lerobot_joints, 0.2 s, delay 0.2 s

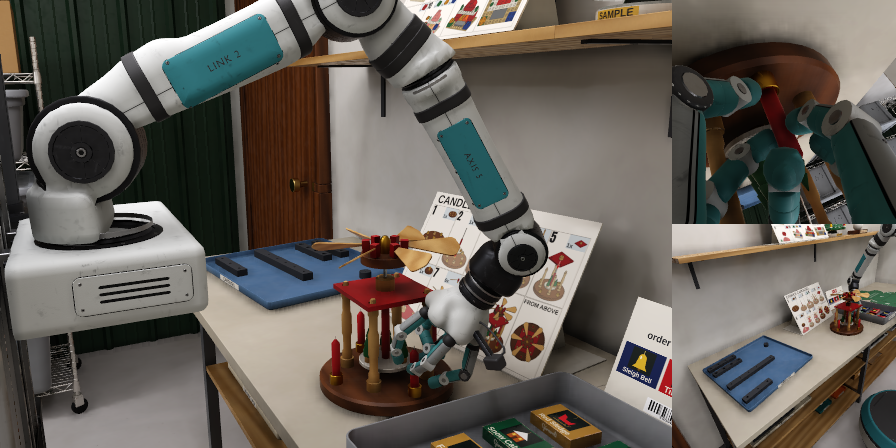R joints 12 55 94 23 63 -159, 501 1 79, -40 44 -81, -52 62 59, 43, tips 0 -39 147, 13 -2 145, 17 23 147, 13 -17 93, -12 -1 145. Torso joints 816. Base. Camera 36 -778 506, 39 90 -22, 92 -40 -2
{"j1.pos": 11.6, "j2.pos": 55.3, "j3.pos": 94.3, "j4.pos": 23.3, "j5.pos": 63.0, "j6.pos": -158.8, "grip.pos": 27, "thumb_x.pos": 0.0, "thumb_y.pos": -38.8, "thumb_z.pos": 146.8, "index_x.pos": 13.0, "index_y.pos": -2.1, "index_z.pos": 145.3, "middle_x.pos": 16.5, "middle_y.pos": 22.9, "middle_z.pos": 146.7, "ring_x.pos": 12.6, "ring_y.pos": -17.2, "ring_z.pos": 93.1, "little_x.pos": -12.5, "little_y.pos": -1.4, "little_z.pos": 144.9, "t1.pos": 815.9, "forward.pos": 0.0, "left.pos": 0.0, "turn_left.pos": 0.0}

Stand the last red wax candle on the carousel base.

{"j1.pos": 11.6, "j2.pos": 55.4, "j3.pos": 94.4, "j4.pos": 23.3, "j5.pos": 62.8, "j6.pos": -158.8, "grip.pos": 27, "thumb_x.pos": 0.0, "thumb_y.pos": -38.9, "thumb_z.pos": 147.0, "index_x.pos": 17.0, "index_y.pos": -3.0, "index_z.pos": 145.2, "middle_x.pos": 16.4, "middle_y.pos": 23.1, "middle_z.pos": 147.0, "ring_x.pos": 11.9, "ring_y.pos": -17.4, "ring_z.pos": 93.5, "little_x.pos": -16.5, "little_y.pos": -2.2, "little_z.pos": 144.8, "t1.pos": 815.7, "forward.pos": 0.0, "left.pos": -0.1, "turn_left.pos": 0.0}
